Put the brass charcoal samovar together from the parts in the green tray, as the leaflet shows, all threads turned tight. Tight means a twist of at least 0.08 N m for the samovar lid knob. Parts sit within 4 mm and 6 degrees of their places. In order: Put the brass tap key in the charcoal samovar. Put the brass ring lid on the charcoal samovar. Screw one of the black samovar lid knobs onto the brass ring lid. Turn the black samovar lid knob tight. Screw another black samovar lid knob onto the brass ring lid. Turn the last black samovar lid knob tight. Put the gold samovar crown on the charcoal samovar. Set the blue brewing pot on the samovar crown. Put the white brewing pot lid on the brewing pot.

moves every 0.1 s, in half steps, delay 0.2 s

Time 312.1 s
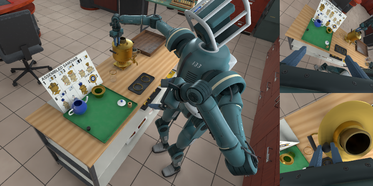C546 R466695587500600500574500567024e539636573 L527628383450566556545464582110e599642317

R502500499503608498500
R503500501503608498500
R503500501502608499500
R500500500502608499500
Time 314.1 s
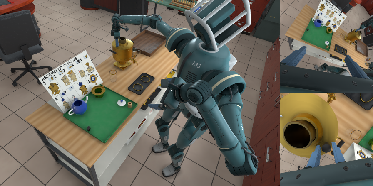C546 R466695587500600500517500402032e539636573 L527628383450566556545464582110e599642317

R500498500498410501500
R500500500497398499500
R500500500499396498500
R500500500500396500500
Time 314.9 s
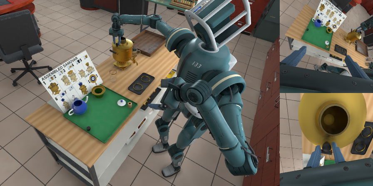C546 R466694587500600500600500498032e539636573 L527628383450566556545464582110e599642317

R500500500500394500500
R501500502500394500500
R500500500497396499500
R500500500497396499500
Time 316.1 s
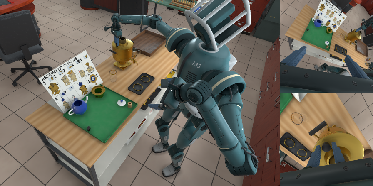C546 R466694587500600500442500582032e539636573 L527628383450566556545464582110e599642317

R500502500500396500500
R499504498500396500500
R500504500497394499500
R500504500497394499500
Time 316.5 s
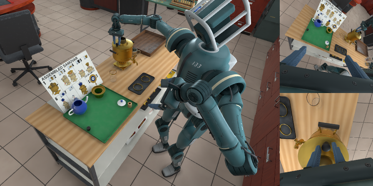C546 R466694587500600501402500519032e539636573 L527628383450566556545464582110e599642317

R500504500498402501500
R500502500500438500500
hold
hold
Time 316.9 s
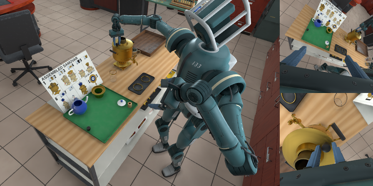C546 R466695587500600500414500450032e539636573 L527628383450566556545464582110e599642317

hold
R500500500500500500481
hold
hold
hold
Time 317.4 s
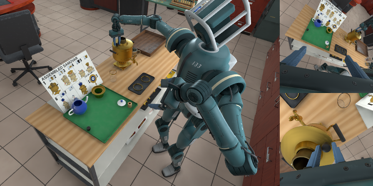C546 R466695587500600500416501446025e539637573 L527628383450566556545464582110e599642317

R500500500500524500500
R500500500500566500500
R500500500500596500500
R500500500503606501500
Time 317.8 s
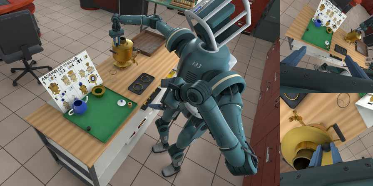C546 R466695587500600500413500451024e539636573 L527628383450566556545464582110e599642317

R500500500503608501500
R500500500502608499500
R500500500502608499500
R500500500503608501500
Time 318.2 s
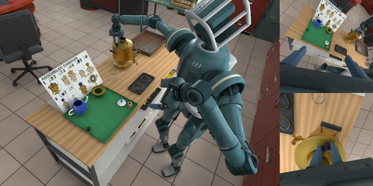C546 R466695587500600500403500523024e540636573 L527628383450566556545464582110e599642317

R500500500503608501500
R500500500502606499500
R500500500502606499500
R500500500503608501500
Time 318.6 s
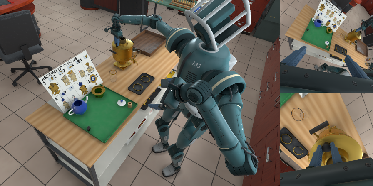C546 R466695587500600500448500585024e539636573 L527628383450566556545464582110e599642317

R500500500503608501500
R500500500503608501500
R500500500503608501500
R501500502502608499500
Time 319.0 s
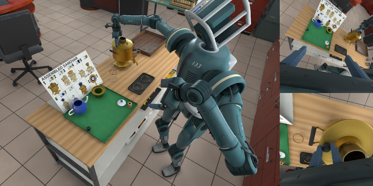C546 R466695587500600500524500597024e539636573 L527628383450566556545464582110e599642317

R501500502502608499500
R500500500502608499500
R500500500503608498500
R500500500503606498500
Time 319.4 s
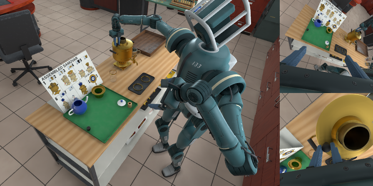C546 R466695587500600500586500551024e540636573 L527628383450566556545464582110e599642317

R500500500502606499500
R500500500502608499500
R501500502502608499500
R502500499502608499500
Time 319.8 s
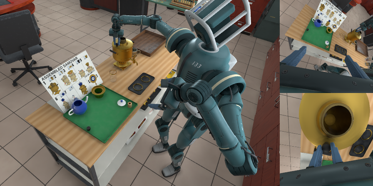C546 R466695587500600500597500476024e539637573 L527628383450566556545464582110e599642317

R503500501502608499500
R500500500503608501500
R500500500503584501500
R500500500500542500500
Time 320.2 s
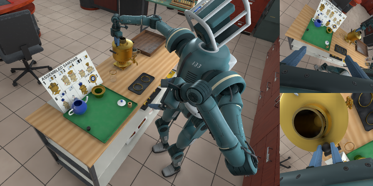C546 R466695587500600500551500414024e539637573 L527628383450566556545464582110e599642317

R500500500500512500500
hold
hold
R500500500500500500510
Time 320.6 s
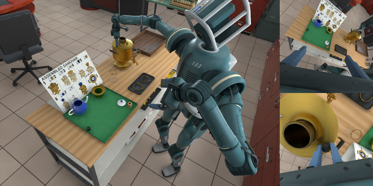C546 R466695587500600500515500401024e539637573 L527628383450566556545464582110e599642317

R500500500500500500508
hold
hold
R500496500500490500500
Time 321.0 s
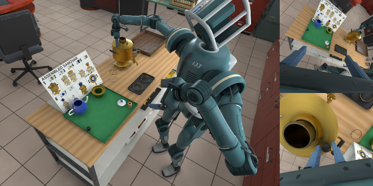C546 R466695587500600500515500401032e539637573 L527628383450566556545464582110e599642317

R501492502500476500500
R501490502500452500500
R500494500500422500500
R499498498498402501500
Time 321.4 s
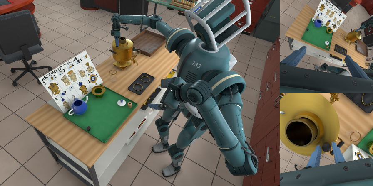C546 R466694587500600500527500404032e539636573 L527628383450566556545464582110e599642317

R500500500497396499500
R500500500499396498500
R500502500500396500500
R500500500498396501500
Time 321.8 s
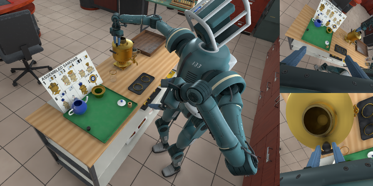C546 R466694587501600500588500452032e539637573 L527628383450566556545464582110e599642317

R500500500497396499500
R500500500497396499500
R500500500500394500500
R500500500500394500500
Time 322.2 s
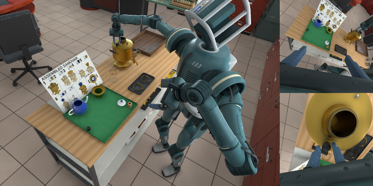C546 R466694587501600500597499526032e539637573 L527628383450566556545464582110e599642317

R500500500498396501500
R500500500497396499500
R501500502500396500500
R500500500498396501500
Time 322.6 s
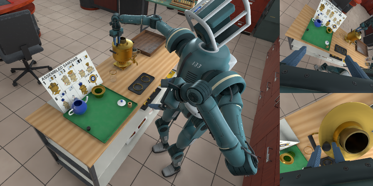C546 R466694587500600500559500581032e539636573 L527628383450566556545464582110e599642317

R500500500497396499500
R500500500497396499500
R500500500500394500500
R500500500500394500500
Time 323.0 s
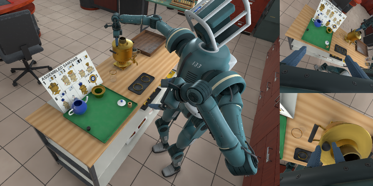C546 R466694587500600500477500597032e539637573 L527628383450566556545464582110e599642317

R500500500497396499500
R500502500497396499500
R500502500498396501500
R500504500498396501500
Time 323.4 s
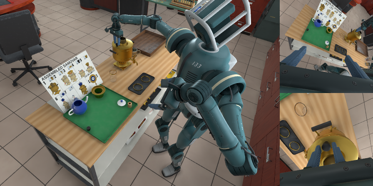C546 R466694587501600500422500562032e539637573 L527628383450566556545464582110e599642317

R500504500500396500500
R500504500500396500500
R500504500497394499500
R500504500497418499500
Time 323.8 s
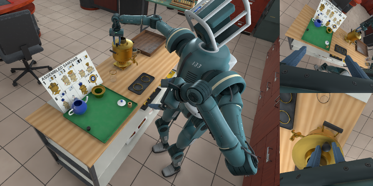C546 R466695587500600501400500490032e540636573 L527628383450566556545464582110e599642317

R500502500500460500500
hold
R500500500500498500500
hold
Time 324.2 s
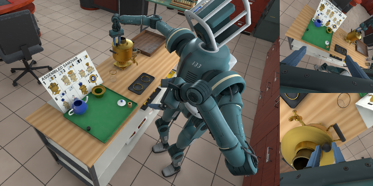C546 R466695587500600501416500446032e540636573 L527628383450566556545464582110e599642317

hold
R500498500500502500481
hold
hold
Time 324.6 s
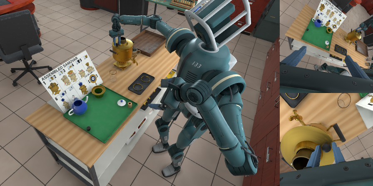C546 R466695587500600500416500446029e539637573 L527628383450566556545464582110e599642317

R500500500
R500500500500522500500
R500500500500564500500
R500500500502596499500
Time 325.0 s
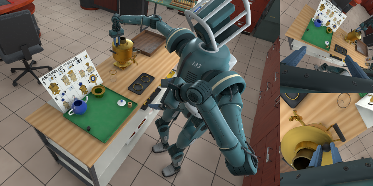C546 R466695587500600500415500448024e539637573 L527628383450566556545464582110e599642317

R500500500503606501500
R500500500503608501500
R500500500502608499500
R500500500502608499500
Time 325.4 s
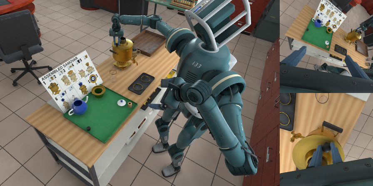C546 R466695587500600500403500523024e540637573 L527628383450566556545464582110e599642317

R500500500503608501500
R500500500503608501500
R500500500502608499500
R500500500502608499500
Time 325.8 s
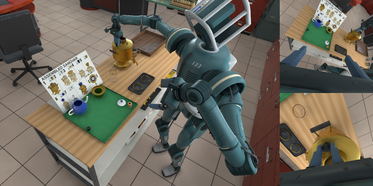C546 R466695587500600500440500580024e539637573 L527628383450566556545464582110e599642317

R500500500503606501500
R500500500503606501500
R500500500503608501500
R500500500503608501500
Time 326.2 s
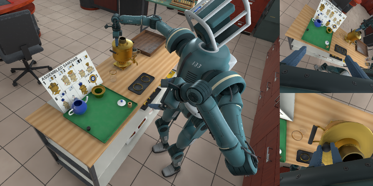C546 R466695587500600500514500599024e539637573 L527628383450566556545464582110e599642317

R501500502503608501500
R501500502502608499500
R500500500502608499500
R500500500502608499500
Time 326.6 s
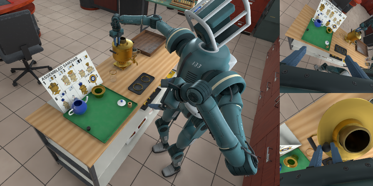C546 R466695587500600500580500560024e540636573 L527628383450566556545464582110e599642317

R500500500502608499500
R500500500502608499500
R500500500502608499500
R500500500502608499500
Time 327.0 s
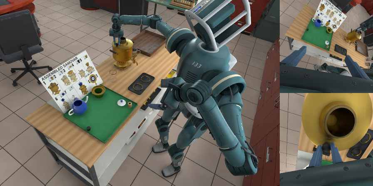C546 R466695587500600500599500485024e540637573 L527628383450566556545464582110e599642317

R500500500502608499500
R500500500502606499500
R502498499502606499500
R502498499502584499500
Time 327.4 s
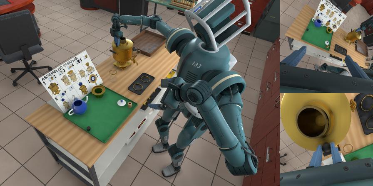C546 R466695587500600500559500419024e539637573 L527628383450566556545464582110e599642317

R500498500500544500500
hold
hold
hold
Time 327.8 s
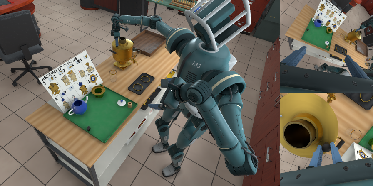C546 R466695587500600500515500401024e539637573 L527628383450566556545464582110e599642317

R500500500500500500510
R500500500500500500508
hold
hold
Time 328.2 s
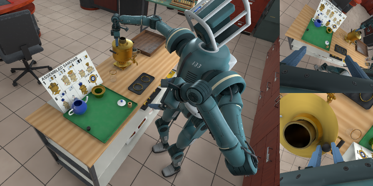C546 R466695587500600500515500401032e539637572 L527628383450566556545464582110e599642317

R500498500500490500500
R500492500500476500500
R500490500500452500500
R500494500500422500500
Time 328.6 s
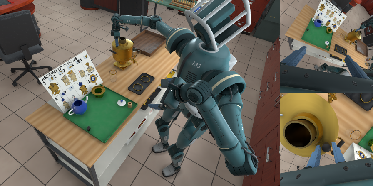C546 R466695587500600500520500402032e539637572 L527628383450566556545464582110e599642317

R500498500498402501500
R500500500498396501500
R500500500500396500500
R500500500500396500500
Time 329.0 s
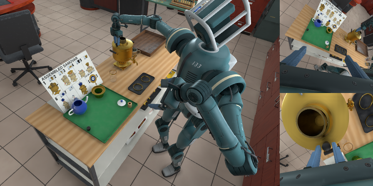C546 R466694587500600500571500429032e539637573 L527628383450566556545464582110e599642317

R500500500497396499500
R500500500497396499500
R500500500498394501500
R500500500500394500500
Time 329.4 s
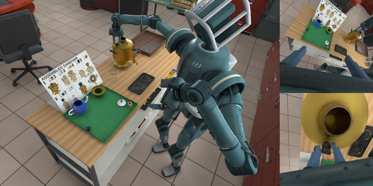C546 R466694587500600500600500507032e539637573 L527628383450566556545464582110e599642317

R500500500500396500500
R500500500498396501500
R500500500498396501500
R500500500499396498500
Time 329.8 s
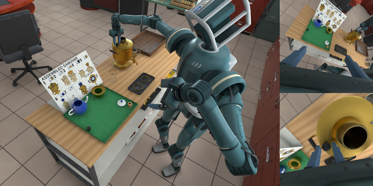C546 R466694587500600500573500568032e539637573 L527628383450566556545464582110e599642317

R500500500499396498500
R498500501498396501500
R500500500498396501500
R500500500497394499500
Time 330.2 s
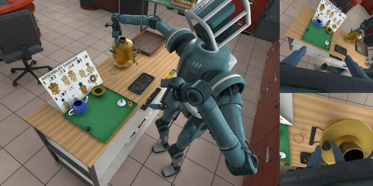C546 R466694587501600500506500600032e539637572 L527628383450566556545464582110e599642317

R500500500499394498500
R500500500498396501500
R500502500498396501500
R500502500498396501500
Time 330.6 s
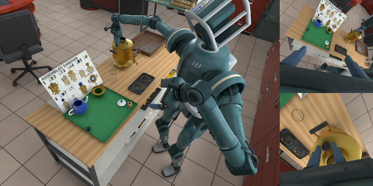C546 R466694587500600500428500569032e539637573 L527628383450566556545464582110e599642317

R500504500499396498500
R500504500499396498500
R500504500498396501500
R500504500498396501500
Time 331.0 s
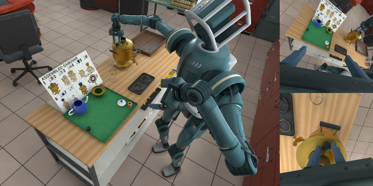C546 R466694587501600500400501510032e539637573 L527628383450566556545464582110e599642317

R500502500500418500500
R500502500500458500500
R500500500
hold
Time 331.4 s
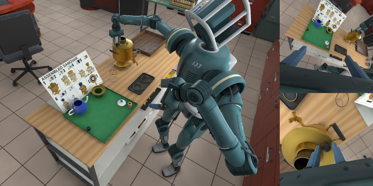C546 R466695587500600501415500448032e539637573 L527628383450566556545464582110e599642317

hold
R500500500500500500481
hold
hold
hold
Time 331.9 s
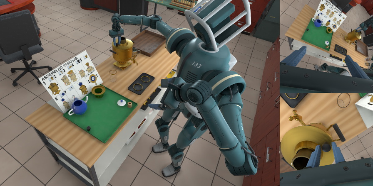C546 R466695587500600501416500446025e540637573 L527628383450566556545464582110e599642317

R500500500500524500500
R500500500500564500500
R500500500500594500500
R500500500502602499500
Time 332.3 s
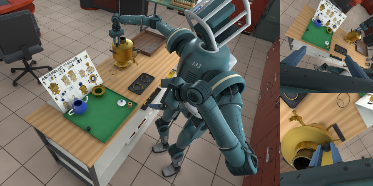C546 R466695587500600501413500451024e539637573 L527628383450566556545464582110e599642317

R500500500502604499500
R500500500502604499500
R500500500502604499500
R500500500502604499500
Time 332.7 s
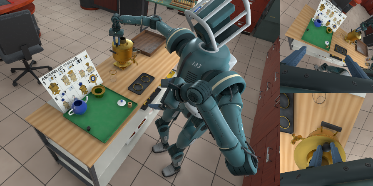C546 R466695587500600500405500530024e539637572 L527628383450566556545464582110e599642317

R500500500503604501500
R500500500503604501500
R500500500503604501500
R500500500502604499500
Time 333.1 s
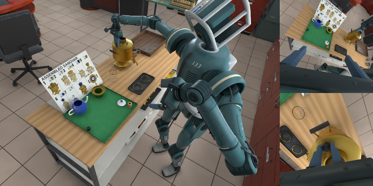C546 R466695587500600500444500583024e539637572 L527628383450566556545464582110e599642317

R500500500503604501500
R500500500503604501500
R501500502503604501500
R501500502502604499500
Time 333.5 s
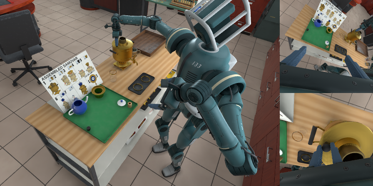C546 R466695587500600500516500599024e539637572 L527628383450566556545464582110e599642317

R501500502502604499500
R500500500502604499500
R500500500502604499500
R502500499502604499500
